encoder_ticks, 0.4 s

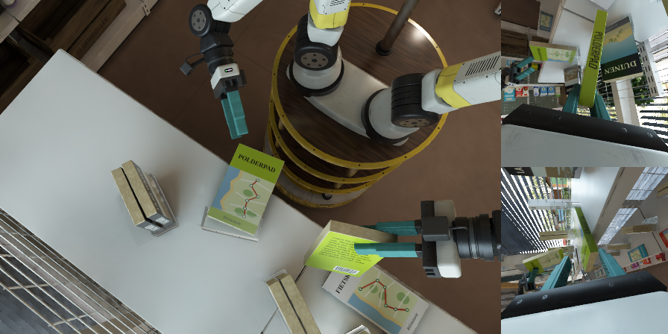R joints 64 -12 22 138 77 81 -53, 450 -154 37, 62 75 -23, -1 -30 -96, 59. L joints -59 -13 -65 87 34 72 89, 537 176 232, 49 -72 -50, 87 38 31, 21. Camera 680 49 939, -19 -14 -97, -57 82 -1
2776,1908,2301,3623,2925,2968,1444,59,1379,1899,1307,3036,2438,2867,3060,21

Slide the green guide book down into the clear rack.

2762,2079,2294,3653,2945,3041,1375,59,1381,1896,1310,3037,2437,2865,3060,0
